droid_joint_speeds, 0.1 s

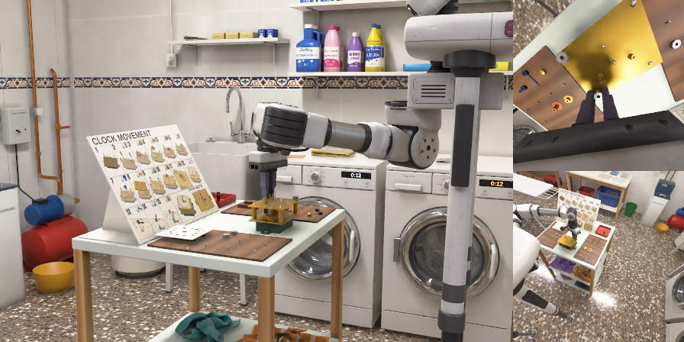R joints -54 99 84 123 79 90 -47, 636 -57 81, 0 0 -100, 39 92 0, 14. Torso joints 624. Base. Camera 53 1456 403, 37 -91 -16, -93 -38 0

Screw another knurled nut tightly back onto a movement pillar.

[0.03, -0.12, -0.06, -0.03, 0.05, 0.15, 2.18, 1.00, 0.000, 0.000, 0.000, 0.00]
